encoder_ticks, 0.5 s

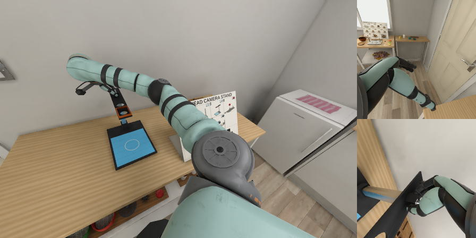R joints 82 53 -56 64 82 -124 78, 620 -405 251, -30 -45 -84, 88 -47 -6, 21, tips 13 22 105, 17 55 105, 3 55 106. L joints 26 140 6 126 -100 64 -60, 433 302 451, 64 -40 -65, -43 -89 13, 81, tips 13 10 103, 18 -89 104, 3 -89 105. Torso joints 277. Base. Head -60 37. Camera 83 -75 566, 34 -69 -64, -86 -50 8
2981,2651,1410,2775,2976,639,2930,21,13,22,105,17,55,105,3,55,106,2345,3638,2112,3478,911,2772,1361,81,13,10,103,18,-89,104,3,-89,105,277,0,0,2048,1364,2469

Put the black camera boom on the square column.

2995,2650,1418,2762,2990,630,2930,35,13,13,105,17,66,105,3,65,106,2346,3638,2111,3478,911,2772,1360,81,13,10,103,18,-89,104,3,-89,105,277,0,0,2048,1365,2469
